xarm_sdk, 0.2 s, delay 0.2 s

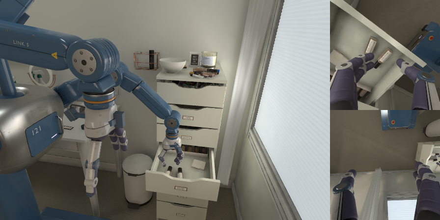R 547 -225 466, 0 0 -100, 0 100 0, 126, tips 0 -75 146, 12 74 147, -12 74 147. L 639 209 135, 0 -1 -100, -85 -53 1, 50, tips 0 35 146, 12 -32 147, -12 -32 147. Camera 730 -550 760, -15 90 -41, 98 17 2
right.set_servo_cartesian([546.8, -225.2, 466.0, 180.0, -0.2, 180.0])
right.set_gripper_position(850)
right.move_thumb(0.0, -74.9, 145.6)
right.move_index(11.5, 73.6, 146.7)
right.move_middle(-11.5, 73.6, 146.7)
left.set_servo_cartesian([638.9, 208.7, 135.4, 179.3, -0.6, -57.9])
left.set_gripper_position(334)
left.move_thumb(0.0, 34.6, 145.7)
left.move_index(11.5, -32.2, 146.6)
left.move_middle(-11.5, -32.0, 146.7)

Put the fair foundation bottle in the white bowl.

right.set_servo_cartesian([546.9, -225.3, 465.9, 180.0, -0.1, 180.0])
left.set_servo_cartesian([623.1, 227.8, 125.8, 176.8, -0.4, -72.0])
left.set_gripper_position(337)
left.move_thumb(0.0, 34.5, 145.8)
left.move_index(11.5, -32.6, 146.8)
left.move_middle(-11.5, -32.7, 146.8)
